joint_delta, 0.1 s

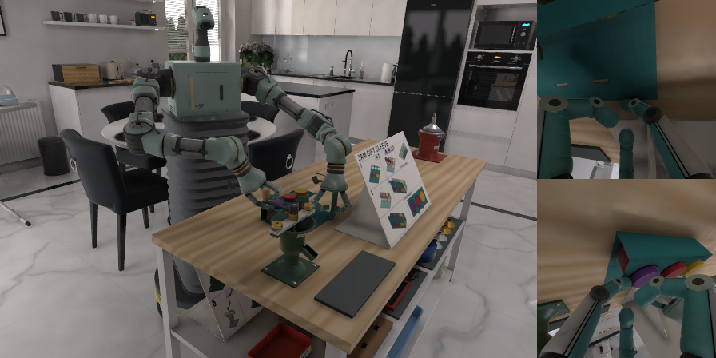R joints 69 18 -82 79 -115 62 121, 578 57 70, 15 57 -81, -18 82 54, 10, tips 0 0 147, 16 10 108, -17 10 108. L joints 56 34 -55 70 -146 93 131, 628 267 12, 21 -15 -97, -66 71 -25, 11, tips 0 -2 145, 16 -10 108, -16 -10 109. Torso joints 364. Base. Camera 1528 -417 566, -84 41 -36, 43 90 3

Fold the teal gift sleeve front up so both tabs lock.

R497495500482520501459508t500488506i500500500m500500500 L489507501520489505530505t500512506i499501500m501500500 B500500500
